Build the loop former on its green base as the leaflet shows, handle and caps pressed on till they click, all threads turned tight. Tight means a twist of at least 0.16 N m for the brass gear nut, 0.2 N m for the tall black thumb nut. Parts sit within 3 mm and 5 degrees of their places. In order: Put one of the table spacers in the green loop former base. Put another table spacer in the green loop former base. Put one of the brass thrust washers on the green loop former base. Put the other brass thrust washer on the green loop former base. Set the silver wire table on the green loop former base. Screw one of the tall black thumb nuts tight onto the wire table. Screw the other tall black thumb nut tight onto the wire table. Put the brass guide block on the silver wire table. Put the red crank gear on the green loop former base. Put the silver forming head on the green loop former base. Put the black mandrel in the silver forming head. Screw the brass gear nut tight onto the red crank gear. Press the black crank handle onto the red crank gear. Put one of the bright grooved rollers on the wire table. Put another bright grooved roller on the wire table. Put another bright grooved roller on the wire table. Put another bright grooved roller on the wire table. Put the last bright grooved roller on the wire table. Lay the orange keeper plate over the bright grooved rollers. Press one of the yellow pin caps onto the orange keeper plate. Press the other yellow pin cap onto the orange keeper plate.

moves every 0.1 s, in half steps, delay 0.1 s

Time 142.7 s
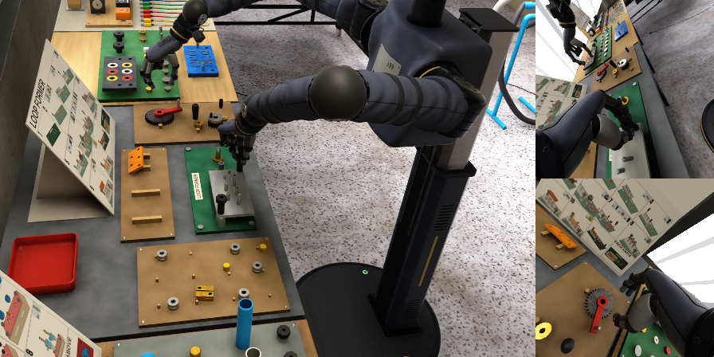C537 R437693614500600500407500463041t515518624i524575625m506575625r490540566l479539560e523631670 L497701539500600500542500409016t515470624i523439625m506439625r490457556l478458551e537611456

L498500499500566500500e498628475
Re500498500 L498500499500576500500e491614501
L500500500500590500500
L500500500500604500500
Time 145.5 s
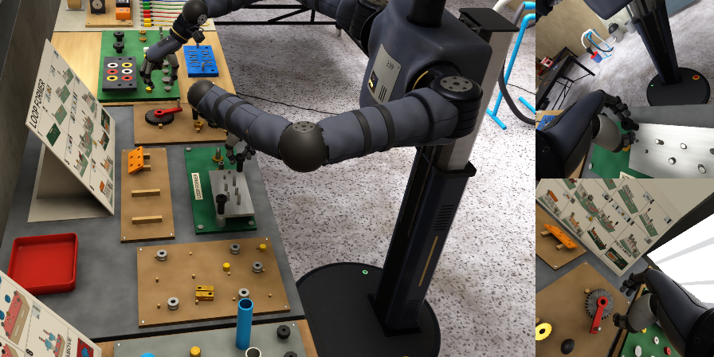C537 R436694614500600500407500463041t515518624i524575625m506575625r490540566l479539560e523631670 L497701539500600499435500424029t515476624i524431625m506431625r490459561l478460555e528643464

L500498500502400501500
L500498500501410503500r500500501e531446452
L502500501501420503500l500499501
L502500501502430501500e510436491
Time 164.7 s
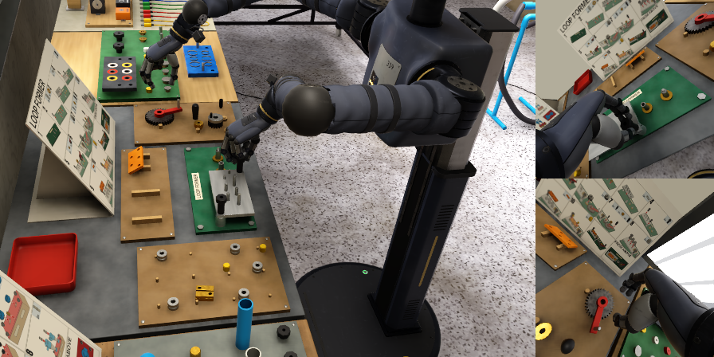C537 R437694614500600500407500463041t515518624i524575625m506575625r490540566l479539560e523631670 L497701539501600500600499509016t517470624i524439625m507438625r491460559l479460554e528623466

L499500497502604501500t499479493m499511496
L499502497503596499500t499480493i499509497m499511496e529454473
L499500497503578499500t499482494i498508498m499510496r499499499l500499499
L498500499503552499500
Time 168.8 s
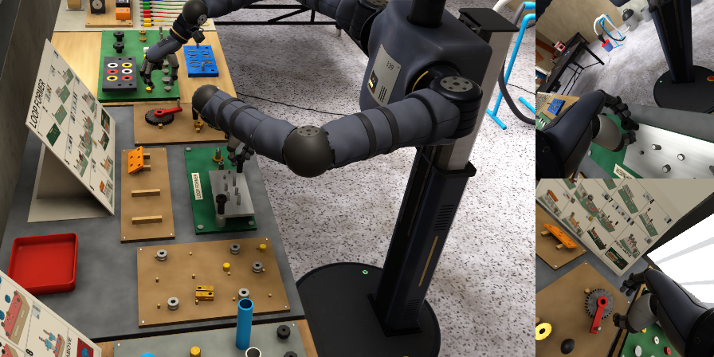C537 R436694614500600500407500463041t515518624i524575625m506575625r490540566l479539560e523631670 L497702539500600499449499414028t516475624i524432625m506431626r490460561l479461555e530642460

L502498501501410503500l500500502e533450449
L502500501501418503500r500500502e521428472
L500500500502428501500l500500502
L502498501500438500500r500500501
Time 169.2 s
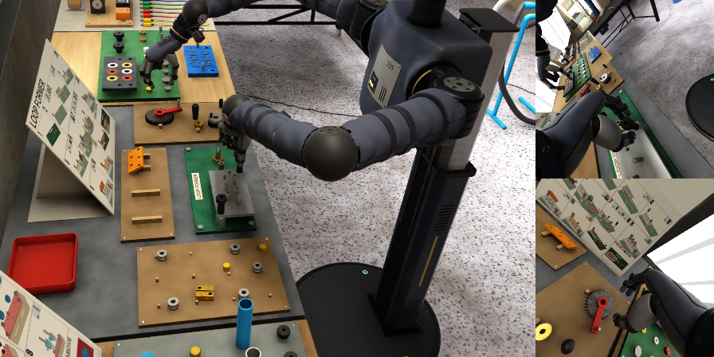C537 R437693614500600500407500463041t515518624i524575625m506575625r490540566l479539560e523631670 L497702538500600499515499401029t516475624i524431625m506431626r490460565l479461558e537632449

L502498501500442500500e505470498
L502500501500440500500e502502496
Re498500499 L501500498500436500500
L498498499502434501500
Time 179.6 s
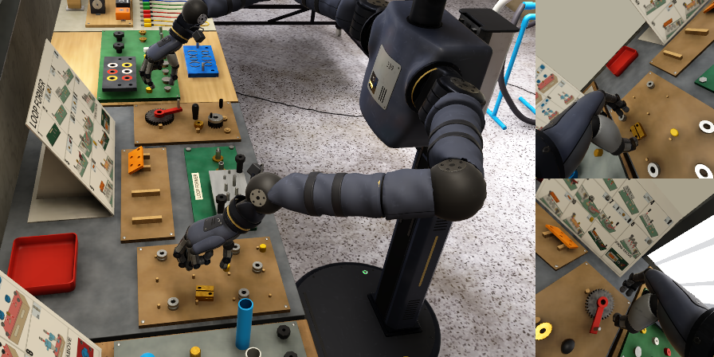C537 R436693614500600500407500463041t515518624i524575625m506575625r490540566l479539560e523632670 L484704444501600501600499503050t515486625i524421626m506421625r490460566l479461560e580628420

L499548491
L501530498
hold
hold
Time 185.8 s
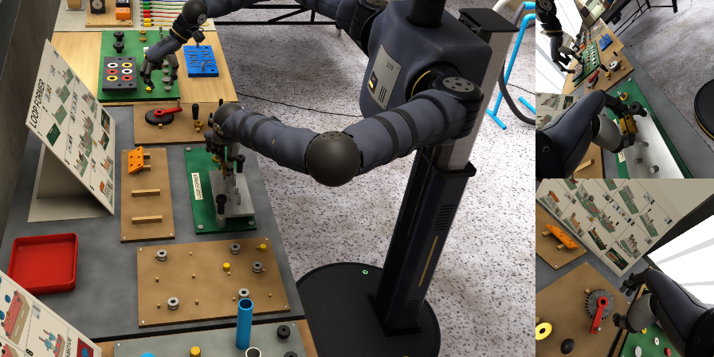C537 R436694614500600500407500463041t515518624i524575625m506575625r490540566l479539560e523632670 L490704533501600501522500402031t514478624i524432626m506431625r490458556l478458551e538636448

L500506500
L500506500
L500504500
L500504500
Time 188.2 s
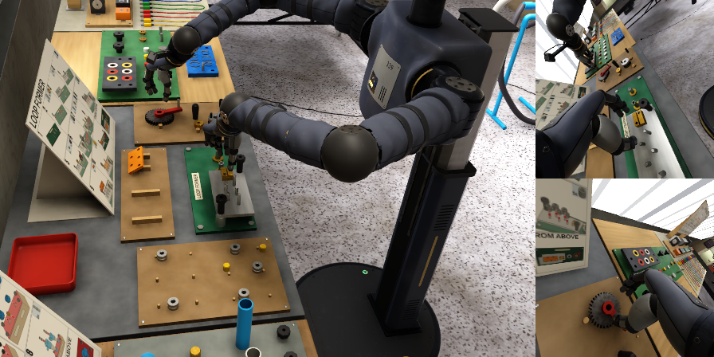C537 R435702610500600499430500571041t515518624i524575625m506575625r490540566l479539560e507635651 L490693524500600500537500407046t515484624i524423626m506423625r490459560l478460555e545627440

R502530496501522498500 L502494399500454500500i500501500r500500502l500500502
R500520500 L502498399500454500500r500500502
R499506502500502500500 L503500397500452500500r500500502
L503502397498452499500l501500501
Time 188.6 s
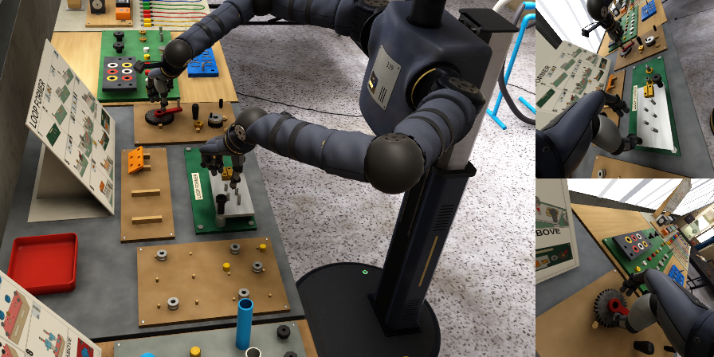C537 R435708610500600500445500584041t515518624i524575625m506575625r490540566l479539560e504638644 L490691499500600501569501428045t515484624i524423626m506423625r490459565l478460558e564624427

L503500397498454499500e562496472
L502500399500454500500l500501501e560496476
R500500500 L502500399500454500500l500501501
L503500397498454499500
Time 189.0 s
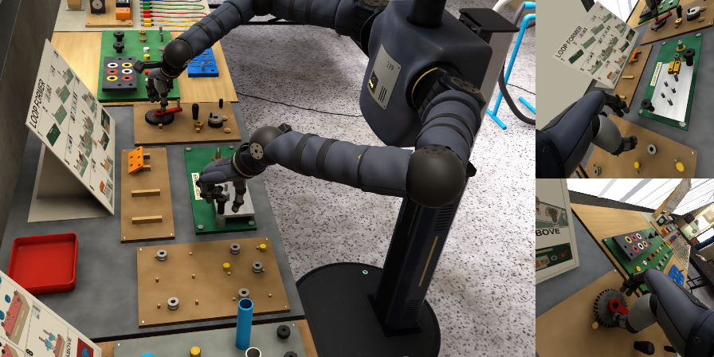C537 R435708610500600500445500584041t515518624i524575625m506575625r490540566l479539560e504638644 L490691480500600501588501452045t515484624i524423626m506423625r490459566l479460559e574623422

L501500396498454499500
L501502402498456499500
L502504414500460500500
L501510431500468500500e521500496
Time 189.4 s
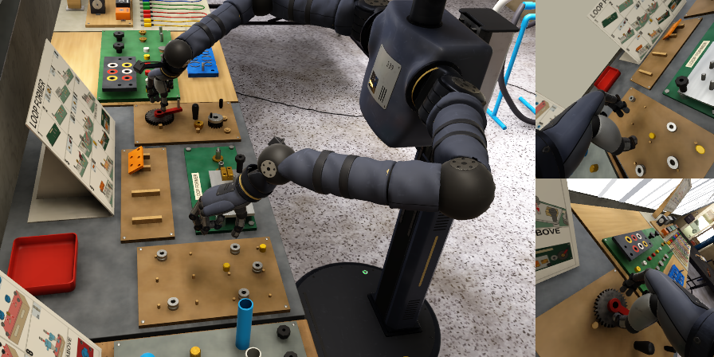C537 R435708610500600500445500584041t515518624i524575625m506575625r490540566l479539560e504638644 L490691458500600501599500484045t515484624i524423626m506423625r490459566l479461560e584626419

L502514451498476499500e510502498
L500508474e500502500
L499504491498496499500
hold
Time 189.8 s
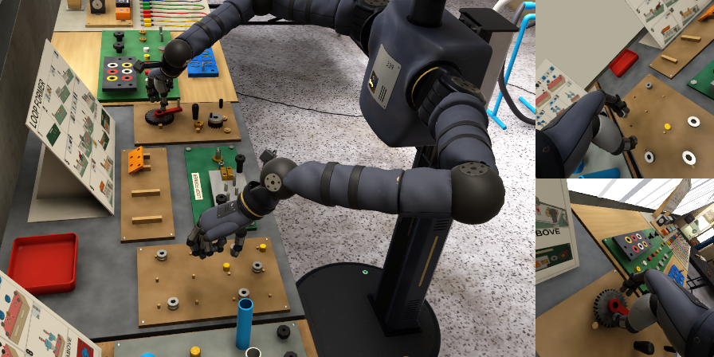C537 R435708610500600500445500584041t515518624i524575625m506575625r490540566l479539560e504638644 L490694447500600500600500502045t515484624i524423626m506423625r490459566l479461560e587627418

hold
hold
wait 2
L501500503
hold
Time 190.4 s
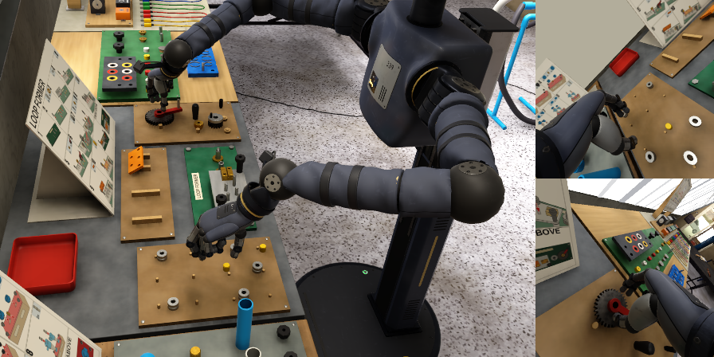C537 R435708610500600500445500584041t515518624i524575625m506575625r490540566l479539560e504638644 L490694447500600500600500502045t515484624i524423626m506423625r490459566l479461560e587626418

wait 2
Li500498500m500501500
Lt500506501i498491501m499510495
Lt500517501i495481501m499525479
Lt500524499i493476498m500531460
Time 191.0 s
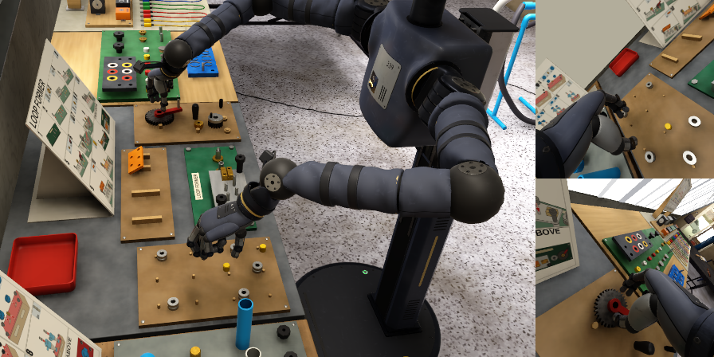C537 R435708610500600500445500584041t515518624i524575625m506575625r490540566l479539560e504638644 L490694447501600500600499502050t515490625i522413627m505436618r490459566l479461560e587626418

Lt500522498i494481497m501520461
Li496490497m501508475
Lm501501488
Lm500501494
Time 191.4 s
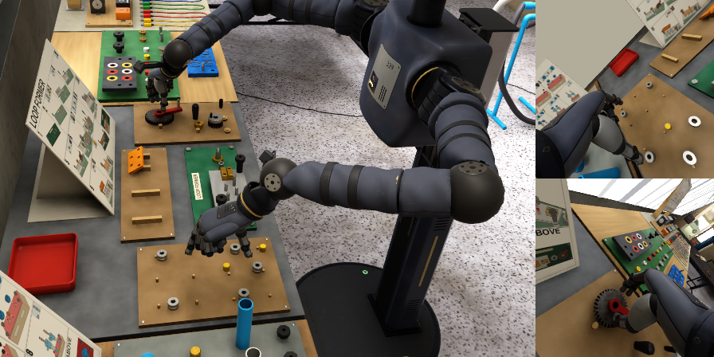C537 R435708610500600500445500584041t515518624i524575625m506575625r490540566l479539560e504638644 L490694447501600500600500502070t515511623i516395624m506456580r490459566l479461560e587626418

Lm500500496
hold
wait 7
R500510500502502501500 Lt500487502i500515502
R500520500502504501500 Lt500484502i500518502
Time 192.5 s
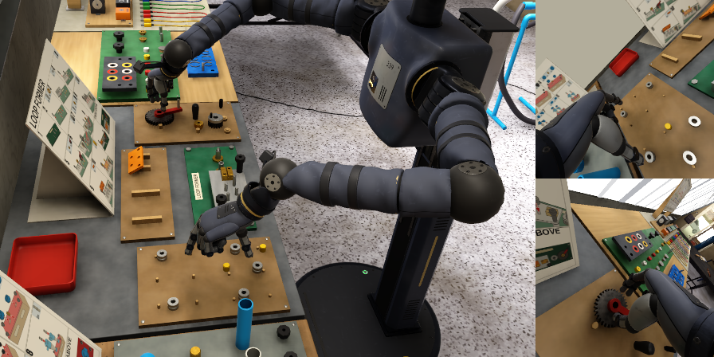C537 R435708610500600500445500584041t515518624i524575625m506575625r490540566l479539560e504638644 L490694447501600500600500502071t515512623i515395624m506456574r490459566l479461560e587626418

R500524500 Lt500486501i500516501
R500524500 Lt500491500i500512500
R500522500 Lt500491499i500511500
R500518500 Lt500490500i500512500
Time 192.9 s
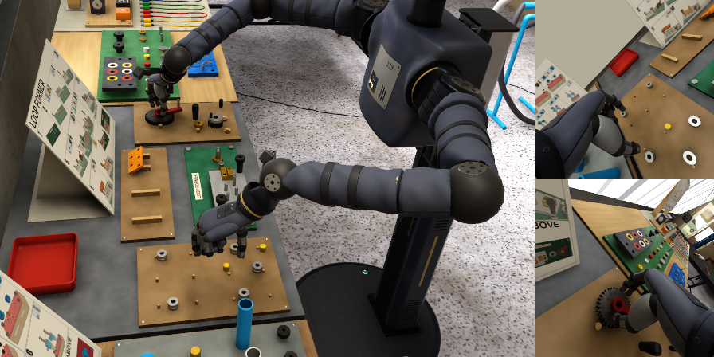C537 R435712610500600500447500585041t515518624i524575625m506575625r490540566l479539560e503640643 L490694447501600500600499502045t515495625i515415625m506456574r490459566l479461560e587626418

Lt500489500i500511500
Lt500490500i500505500
Lt500491500i500503500
Lt500499499i500505499
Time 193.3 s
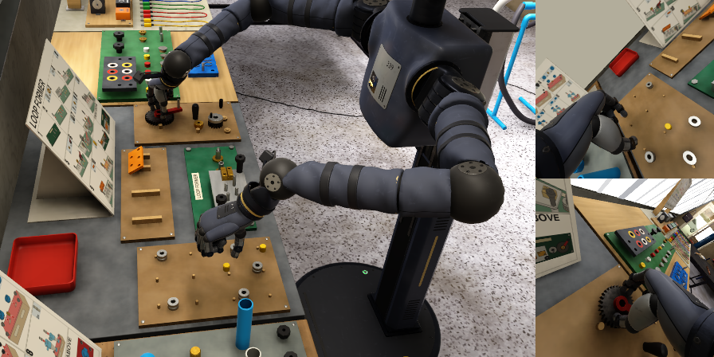C537 R435715610500600500447500585041t515518624i524575625m506575625r490540566l479539560e503641642 L490694447501600500600499502026t515483625i516428626m506456574r490459566l479461560e587626418

Lt500499500i499502500
Lt500498499i500503499
Rt500504500i500496500m500496500 Lt500497500i500499500
Lt500496500i500503500
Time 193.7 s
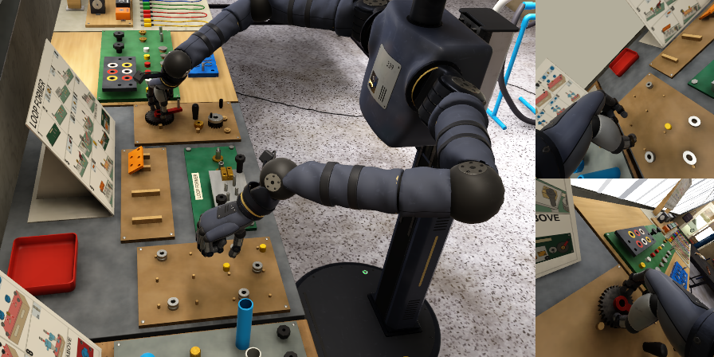C537 R435715610500600500447500585041t515518624i524575625m506575625r490540566l479539560e503641642 L490694447500600500600500502021t515479624i515430625m506456574r490459566l479461560e587626418

Rt500504500i500496500m500496500 Lt501493499i501508499m500500497r500500498l500499498
Rt500503500i500496500m500496500 Lt500498500i500501500m500500499r500501500l501500500
Rt500503500i500496500m500496500 Lt500502500i500496500m500500501r500500501
Rt500503500i500496500m500496500 Li499494501m500500502l500500501
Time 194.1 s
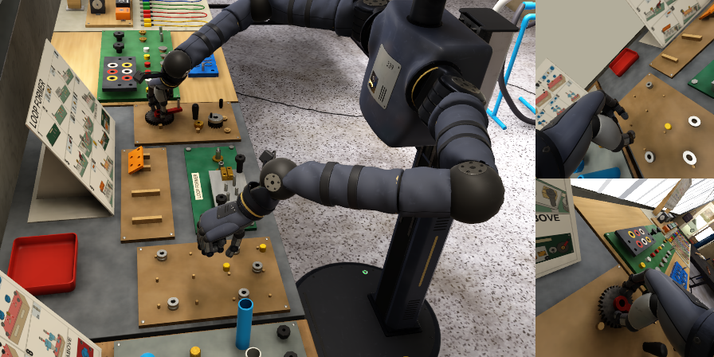C537 R435715610500600500447500585032t515523624i524570625m506571625r490540566l479539560e503641642 L490694447500600500600500502012t516474624i516435625m506456572r490460565l479461559e587626418

Rt500503500i500496500m500496500
Rt500499500i500496500m500496500
R500502500i500496500m500496500
Rt499500500i500501500m500501500
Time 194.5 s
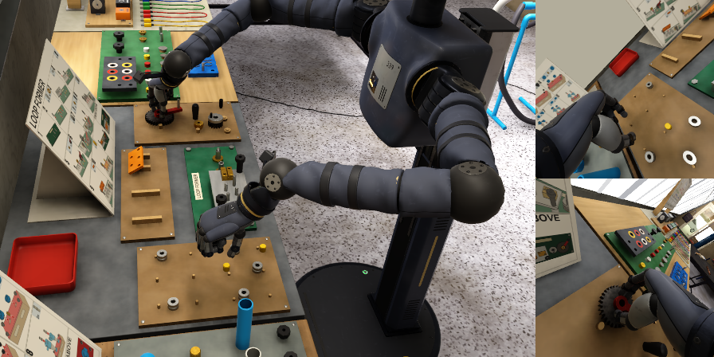C537 R435715610500600500447500585026t515524624i524565625m506565625r490540566l479539560e503641642 L490694447500600500600500502019t515477624i515429626m506456574r490459566l478461560e587626418

Rt501513498i499496499m500496499r500500499l500500499
Rt502525493i498490497m500491496r500500497l501500497
Rt503532489i498485495m499485494
Ri498485495r500500497l501501497
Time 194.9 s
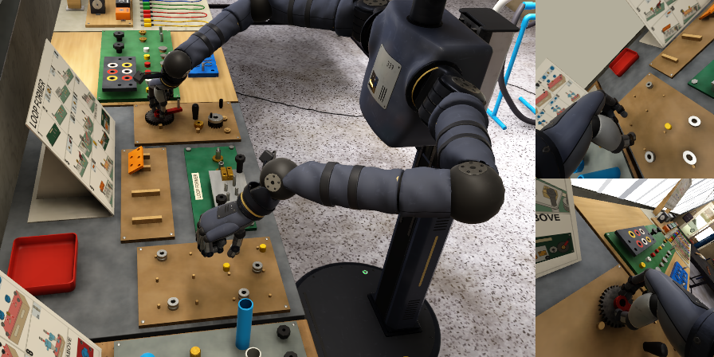C537 R435715609500600500447500585022t515527624i523564625m506565625r490540564l479539558e503641642 L490694447500600500600500502019t515477624i515429626m506456574r490459566l478461560e587626418

R501488503t503530488i498483494m499484493r500500497l501500497
R502470501
R505446493497492501500r500500497l500500498
R518430479497478501500r500500497l500500498
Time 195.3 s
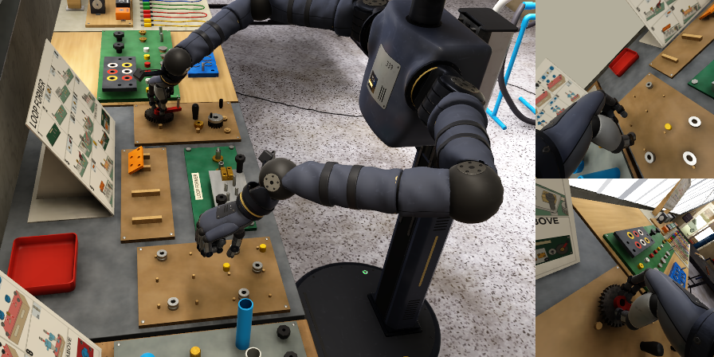C537 R435712610500600500446500584020t515528624i524564625m504563625r490540561l479539555e503641643 L490694447501600500600499502019t515477624i515429626m506456574r490459566l478461560e587626418

R533430468500462500500e515462535
R544450458500450500500r500501498l500501498e517468536 L503498499e500498500
R549472451500442500500e521480537
R552488450500438500500e519490532
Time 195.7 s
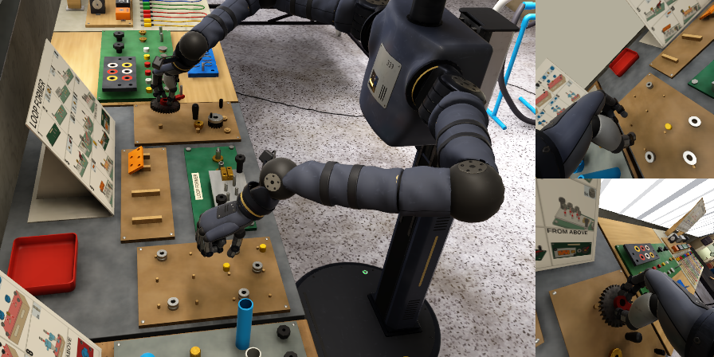C537 R442700602500600500424500565020t515528624i524564625m504563625r490540558l479540553e507634650 L490694447501600500600499502019t515477624i515429626m506456574r490459566l478461560e587626418

R552490450500438500500t502529489r500501499l500501499e520492530
R553494449500438500500e519494528
R553496449500438500500e515498522
R553494449500440500500m501485493r499501499l500501499e514498519
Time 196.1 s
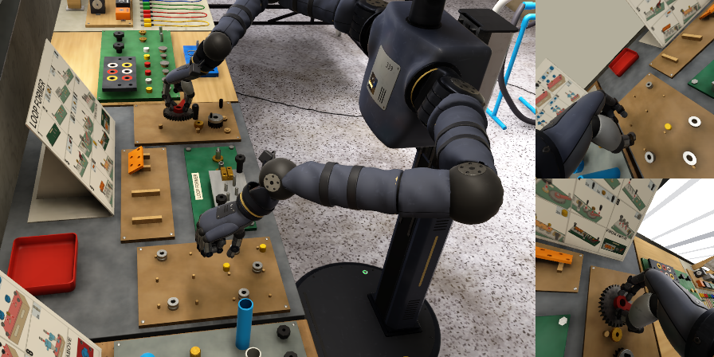C537 R453700591500600500403500524020t514528624i524564625m504564625r490541557l478541551e511632656 L490694447501600500600499502019t515477624i515429626m506456574r490459566l478461560e587627418

R553496449498440499500e514496519 Le497494501
R553498449498438499500e513498516
R550494450500438500500e510496513
R552494450500438500500e506494507
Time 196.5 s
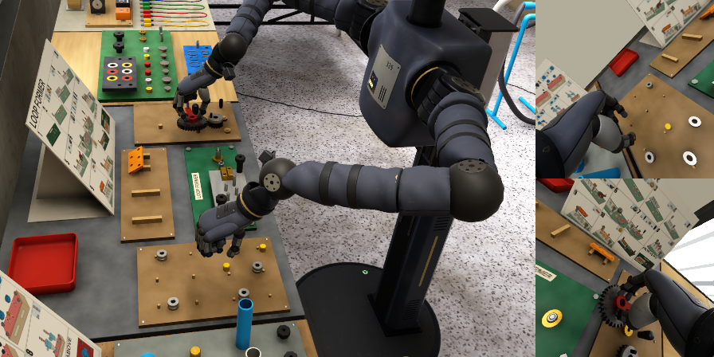C537 R464700580500600500402500479020t514528624i525563625m506564625r490542556l478542551e513632660 L490694447501600500600499502019t515477624i515429626m506456574r490459566l478461560e587626419

R553496449498438499500e502494501 Le500506500
R553498449498440499500e499496497
R549500451500442500500t505530489r500501500e495498491
R546498454500446500500e491492490 Le500496500
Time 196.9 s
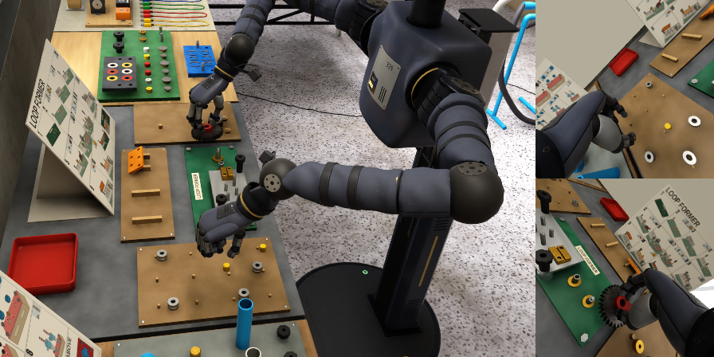C537 R475700569500600500421500438020t514528624i525563625m506564625r490542556l478542551e514631661 L490694447501600500600499502019t515477624i515429626m506456574r490459566l478461560e587627418

R538504462498454499500e491492490
R529506473497466501500e492496488
R517510486500480500500e494500493
Re498500499
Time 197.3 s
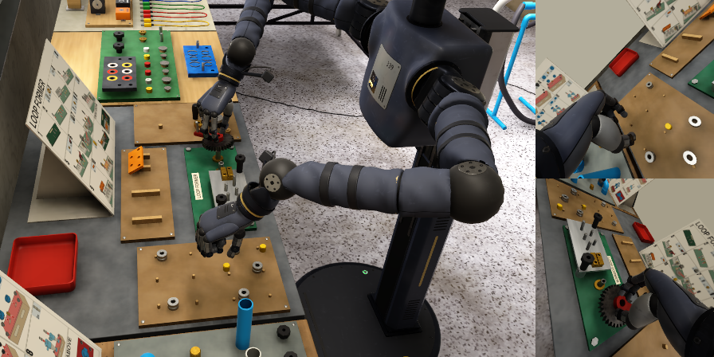C537 R482701562499600499444499417020t514528624i525563625m506564625r490543556l478542551e512630658 L490694447501600500600499502019t515477624i515429626m506456574r490459566l478461560e587626418

R503498499
R502496501
hold
hold
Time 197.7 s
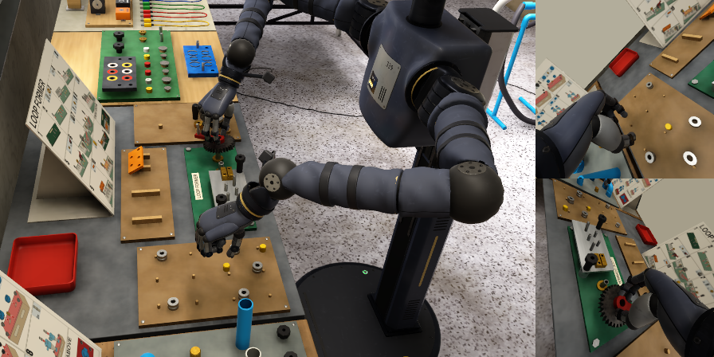C537 R482702561500600500445500417020t514528624i525563625m506564625r490543556l478542551e512631657 L490694447501600500600499502019t515477624i515429626m506456574r490459566l478461560e587626418

hold
hold
R501496503
hold
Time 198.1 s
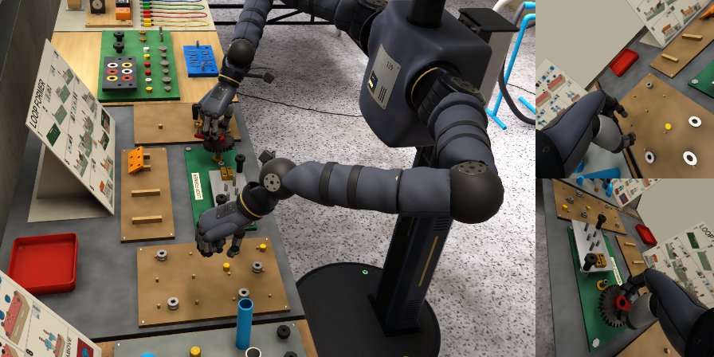C537 R482702561500600500445500417020t514528624i525563625m506564625r490543556l478542551e512631658 L490694447501600500600499502019t515477624i515429626m506456574r490459566l478461560e587626418

hold
hold
R501496498501504503500
R502496496504510506500
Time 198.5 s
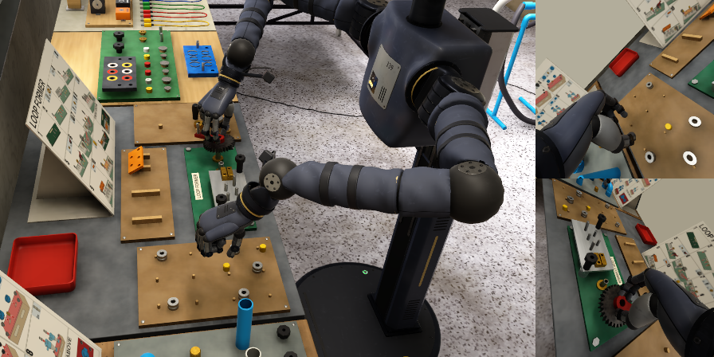C537 R482702562500600500444500417020t514528624i525563625m506564625r490543556l478542551e512631658 L490694447501600500600499502019t515477624i515429626m506456574r490459566l478461560e587626418

R504498495505512509500
R503496497503512508500
R502496496503510508500t506530488i496483494
R502496496503510508500
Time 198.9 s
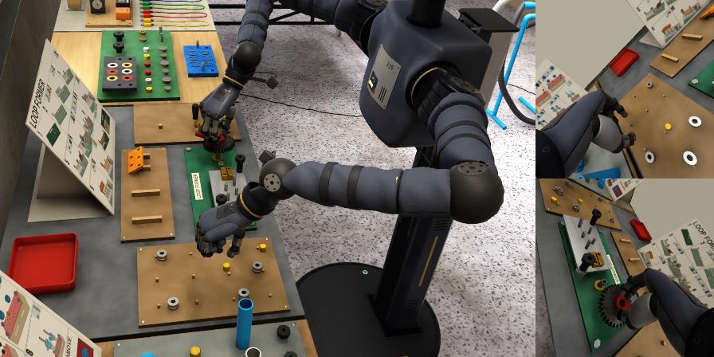C537 R482702561495600503438499422020t515528624i525563625m506564625r490543556l478542551e511632656 L490694447501600500600499502019t515477624i515429626m506456574r490459566l478461560e587626418

hold
hold
hold
R501496503502494501500t502530488
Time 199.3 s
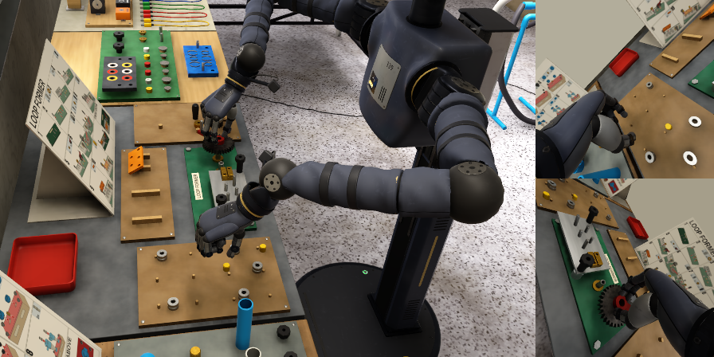C537 R482702561492600504435498424021t518528624i523564625m506563625r490543556l478542551e510633655 L490694447501600500600499502019t515477624i515429626m506456574r490459566l478461560e587626418

R501498503504490502500
R499498502504490502500
R500500500502492501500t501530488
R502500501
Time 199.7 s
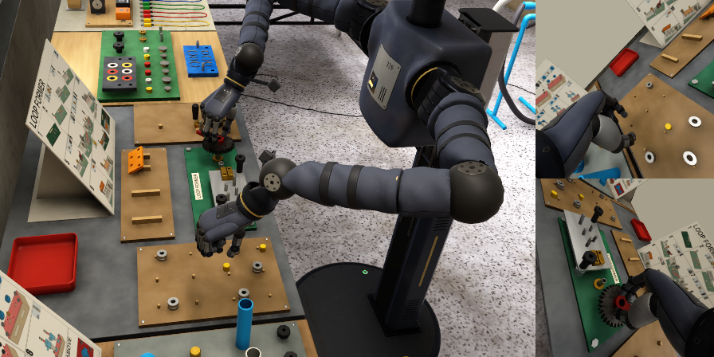C537 R482702561491599505440499420021t517528624i523564625m506563625r490543556l478542551e510632655 L490694447501600500600499502019t515477624i515429626m506456574r490459566l478461560e587626418

R502502501500498500500
R502504501
R500504500
R500502500e499500497
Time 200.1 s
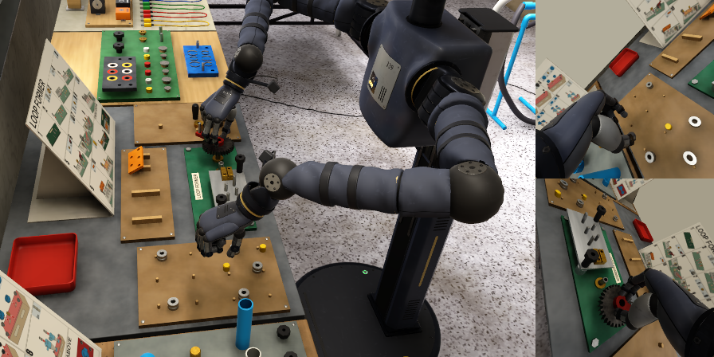C537 R482704561491599505441499419021t516528624i523564625m506563625r490543556l478542551e510633655 L490694447501600500600499502019t515477624i515429626m506456574r490459566l478461560e587626418

R500502500e499498497
R502502501t501530488e499496497
R502502501
R503504499
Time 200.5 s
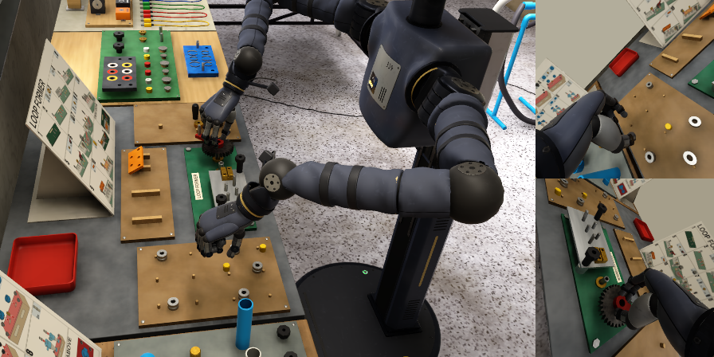C537 R482705561491599505441499419021t516528624i523564625m506563625r490543556l478542551e510633655 L490694447501600500600499502019t515477624i515429626m506456574r490459566l478461560e587627418

R503508499
R500508500
R500508500
R500508500
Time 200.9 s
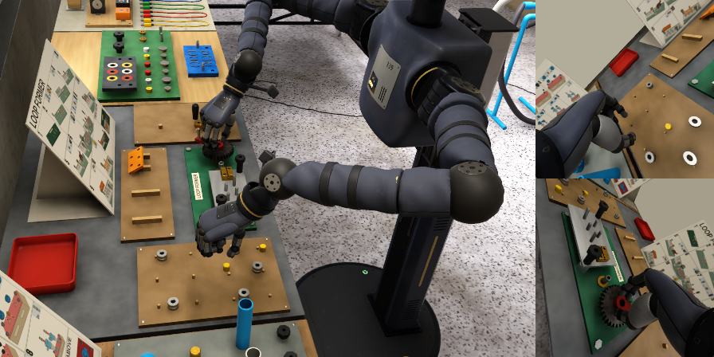C537 R482708561492599505441499419021t515528624i523564625m506563625r490543556l478542551e510634655 L490694447501600500600499502019t515477624i515429626m506456574r490459566l478461560e587626418

R500508500
R500508500
R500508500
R500508500
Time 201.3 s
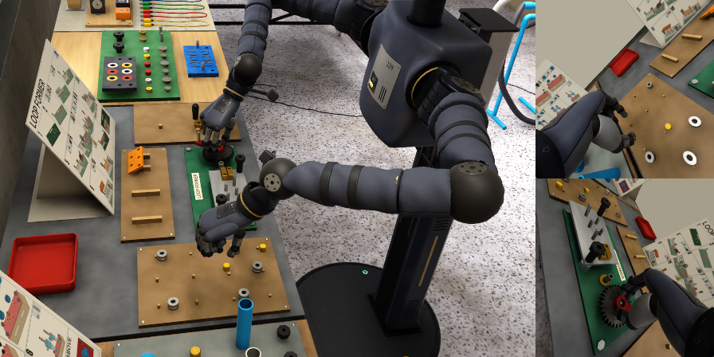C537 R482710561492599505441499419021t515528624i523564625m506563625r490543556l478542551e509635654 L490694447501600500600499502019t515477624i515429626m506456574r490459566l478461560e587626418

R500506500
R500506500
R499504502
hold
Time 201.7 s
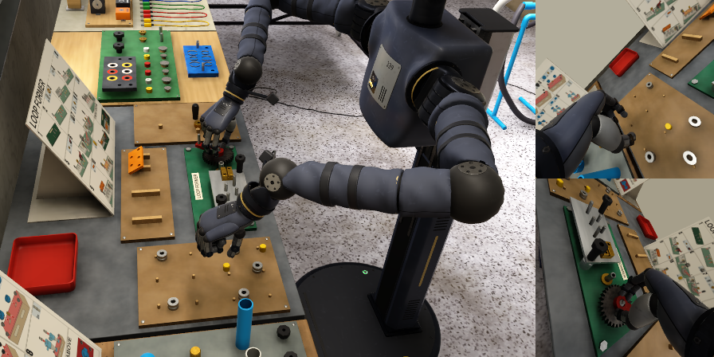C537 R482712561491599505441499419021t515527624i523564625m506563625r490543556l478542551e509637654 L490694447501600500600499502019t515477624i515429626m506456574r490459566l478461560e587626418

hold
R497502501t501523493i498487496m500489495
Rt500508498i499496499m500496499
R499500502t500499500i500501500m500501500
Rt500499500i500502500m500502500
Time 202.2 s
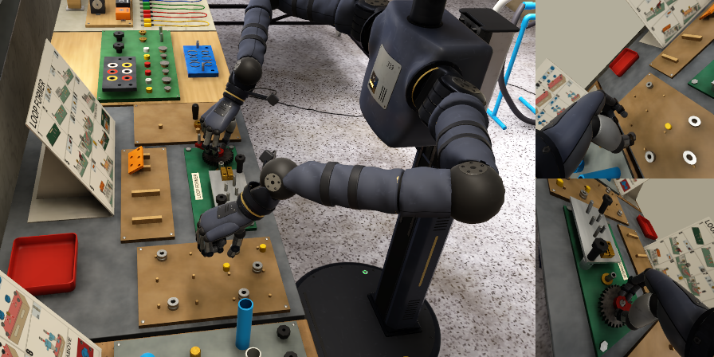C537 R482712561491599505441499419022t515526624i523564625m506563625r490543556l478542551e509637654 L490694447500600500600500502019t515477624i515429626m506456574r490459566l478461560e587626418

Rt500498500i500503500m500504500
Rt500497500i500504500m500504500
Rt500489500i500513500m500512500r500498503l500498503
Rt500485500i500517500m500516500r500497504l500499503
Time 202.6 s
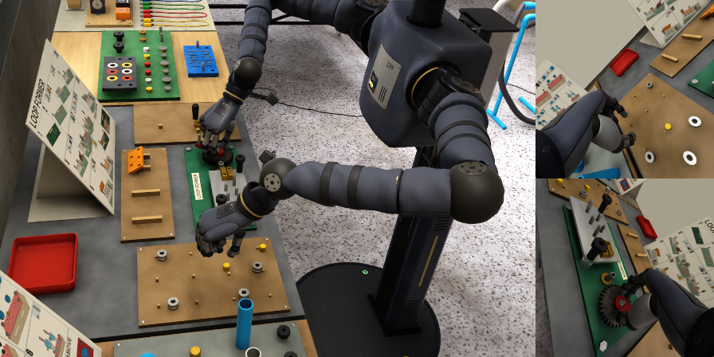C537 R482712561491599505441499419028t515524624i523567625m506567625r490543556l478542551e509637654 L490694447501600500600499502019t515477624i515429626m506456574r490459566l478461560e587626418

Rt500489500r500498506l501498506
Ri500508500m501507500l501499503
Ri500502500
Ri500499500r500500502l500500502
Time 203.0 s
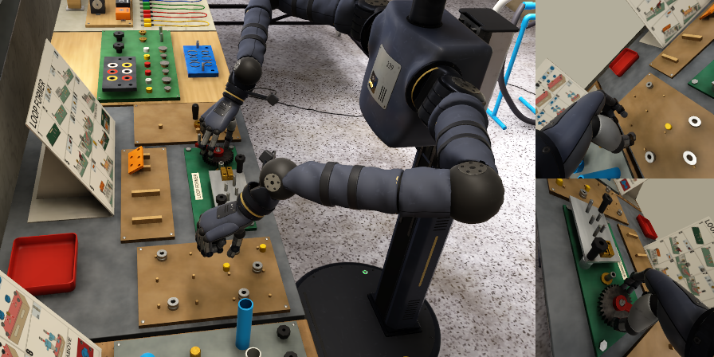C537 R482712561491599505441499419058t515510624i523584625m506583625r490540562l478540556e509637654 L490694447501600500600499502019t515477624i515429626m506456574r490459566l478461560e587626418

Ri500499500r500500502
Rr500500502
R500500500500498500500r500500502l500500502
R500496500497500497500
R499488502495500491500l501500501
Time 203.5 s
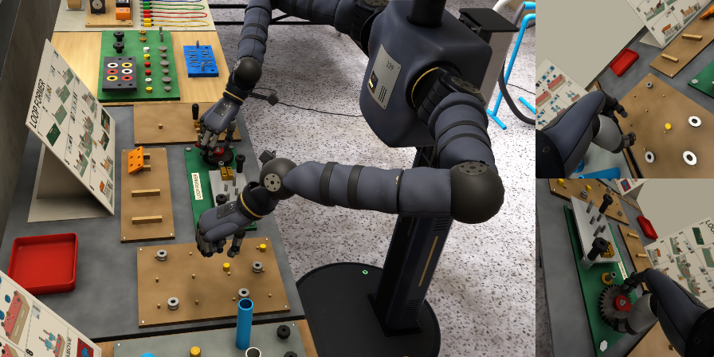C537 R482712561491600505442499419058t515510624i523584625m507583625r490540565l478540559e509637654 L490694447500600500600500502019t515477624i515429626m506456574r490459566l478461560e587626418

R497478507493492486500l501499501
R496470514493482486500e513458516
R496472524495470491500e513450514
R496482531499458497500e513456514
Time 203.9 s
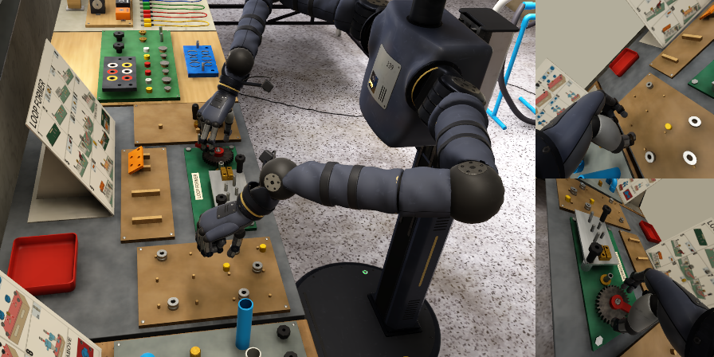C537 R482707564500600500452500412058t515510624i523584625m507583625r490540566l479539560e512629658 L490694447500600500600500502019t515477624i515429626m506456574r490459566l478461560e587626418

R494488534500454500500e514484517
R494490534500450500500e518518525
R497494538500446500500e519536528
R497496538500444500500e511536515
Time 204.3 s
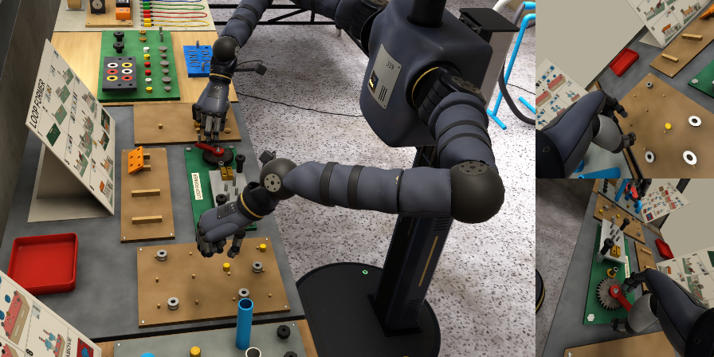C537 R480705570500600500481500402058t515510624i523584625m507583625r490540566l479539560e514628661 L490694447501600500600499502019t515477624i515429626m506456574r490459566l478461560e587626418

R496496544500436500500e507526505
R495500552500424500500e497522497
R493498556498418499500e490520487
R493500558500416500500e482514477
